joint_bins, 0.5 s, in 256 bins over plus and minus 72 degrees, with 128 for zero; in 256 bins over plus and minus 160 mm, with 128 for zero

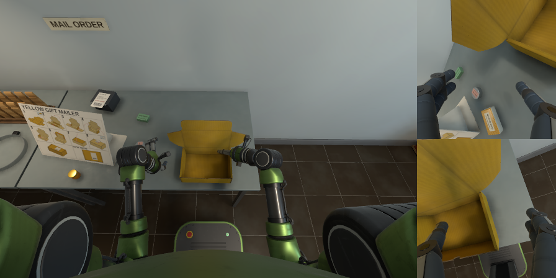R joints -4 -18 122 41 -71 99, 447 -125 162, 39 5 -92, -22 -96 -15, 126, tips 0 -75 145, 12 74 147, -12 74 147. L joints 7 -16 124 15 -101 13, 463 225 169, 72 0 -70, -65 -38 -66, 102, tips 0 59 146, 12 -60 147, -12 -60 147. Torso joints 715. Base. Head 0 60. Camera 98 0 924, 50 0 -87, 0 -100 0

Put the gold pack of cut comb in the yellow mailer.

128 128 128 128 128 128 255 128 128 128 128 128 128 128 128 128 139 137 118 99 122 53 173 128 122 128 128 134 128 128 133 128 128 128 128 128 128 128
